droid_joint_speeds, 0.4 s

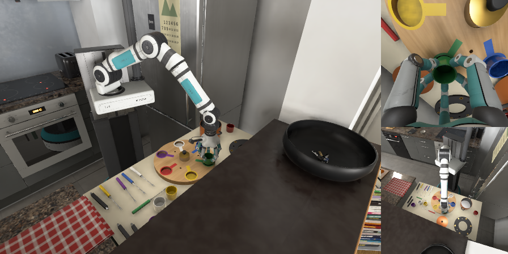R joints -37 55 85 0 40 -77, 541 361 70, 0 0 -100, -40 92 0, 46, tips 0 -31 146, 30 -10 146, 18 25 146, -18 25 146, -30 -10 146. Torso joints 772. Base. Camera 1231 -127 809, -73 40 -55, 48 88 0

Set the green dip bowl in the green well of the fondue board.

[-0.01, 0.06, -0.02, -0.04, -0.05, 0.04, 0.81, 0.000, 0.000, 0.000, 0.000, 0.003, 0.000, 0.004, -0.002, 0.002, 0.000, 0.000, 0.000, 0.000, 0.003, 0.000, 0.000, 0.000, 0.000, 0.000]
